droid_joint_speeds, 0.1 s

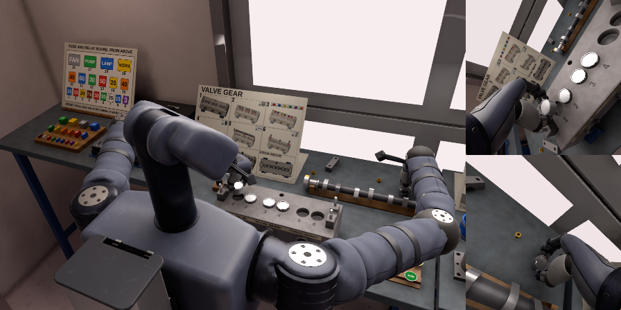R joints 75 40 -79 52 72 -48 14, 737 -364 26, 0 0 -100, 100 2 0, 28, tips 14 25 124, 23 67 125, 5 67 126, -10 43 56, -22 42 51. L joints 92 32 -88 132 54 -101 76, 437 87 147, 7 27 -96, -97 24 0, 28, tips 15 -26 124, 24 -69 125, 7 -68 125, -10 -43 56, -22 -42 51. Torso joints 620. Base. Camera -323 -330 874, 71 39 -58, 43 -90 -8

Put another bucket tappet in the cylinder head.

[0.00, 0.00, 0.00, 0.00, 0.00, 0.00, 0.00, 0.87, 0.000, 0.000, 0.000, 0.000, 0.000, 0.000, 0.000, 0.000, 0.000, 0.000, 0.000, 0.000, 0.000, 0.000, 0.000, 0.00, 0.00, 0.00, 0.02, 0.00, -0.01, 0.01, 0.87, 0.000, 0.000, 0.000, 0.000, 0.000, 0.000, 0.000, 0.000, 0.000, 0.000, 0.000, 0.000, 0.000, 0.000, 0.000, 0.000, 0.000, 0.000, 0.00]
